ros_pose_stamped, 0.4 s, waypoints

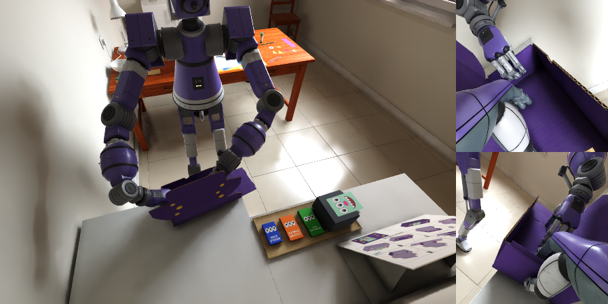R 508 -205 833, 0 -1 -100, -22 98 -1, 5, tips 16 41 122, 21 60 125, 4 62 123, -12 62 121. L 481 -39 815, 2 -2 -100, -29 96 -2, 96, tips 15 9 122, 21 -105 124, 4 -106 125, -13 -106 122. Base. Camera 979 -36 1644, -66 12 -75, 19 98 -1
right_pose: {position: {x: 0.5075, y: -0.2052, z: 0.8327}, orientation: {x: -0.112, y: 0.994, z: -0.003, w: 0.001}}
right_gripper: {position: 0.0049}
right_thumb: {thumb_x: 0.0156, thumb_y: 0.0412, thumb_z: 0.1223}
right_index: {index_x: 0.0211, index_y: 0.0597, index_z: 0.1248}
right_middle: {middle_x: 0.0045, middle_y: 0.0625, middle_z: 0.1229}
right_ring: {ring_x: -0.0123, ring_y: 0.0623, ring_z: 0.1207}
left_pose: {position: {x: 0.4810, y: -0.0392, z: 0.8153}, orientation: {x: -0.145, y: 0.989, z: -0.010, w: 0.008}}
left_gripper: {position: 0.0960}
left_thumb: {thumb_x: 0.0151, thumb_y: 0.0086, thumb_z: 0.1224}
left_index: {index_x: 0.0214, index_y: -0.1048, index_z: 0.1241}
left_middle: {middle_x: 0.0041, middle_y: -0.1057, middle_z: 0.1250}
left_ring: {ring_x: -0.0127, ring_y: -0.1057, ring_z: 0.1215}
base: {forward: 0.0000, left: 0.0000, turn_left: 0.000}

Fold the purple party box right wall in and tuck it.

right_pose: {position: {x: 0.5087, y: -0.2025, z: 0.8230}, orientation: {x: -0.113, y: 0.994, z: -0.001, w: 0.000}}
right_gripper: {position: 0.0000}
right_thumb: {thumb_x: 0.0185, thumb_y: 0.0671, thumb_z: 0.1091}
right_index: {index_x: 0.0202, index_y: 0.0489, index_z: 0.1212}
right_middle: {middle_x: 0.0045, middle_y: 0.0620, middle_z: 0.1227}
right_ring: {ring_x: -0.0122, ring_y: 0.0608, ring_z: 0.1202}
left_pose: {position: {x: 0.4763, y: -0.0336, z: 0.7943}, orientation: {x: -0.147, y: 0.989, z: 0.025, w: -0.007}}
left_thumb: {thumb_x: 0.0175, thumb_y: 0.0076, thumb_z: 0.1227}
left_index: {index_x: 0.0215, index_y: -0.1049, index_z: 0.1241}
left_middle: {middle_x: 0.0020, middle_y: -0.1044, middle_z: 0.1277}
left_ring: {ring_x: -0.0127, ring_y: -0.1063, ring_z: 0.1211}
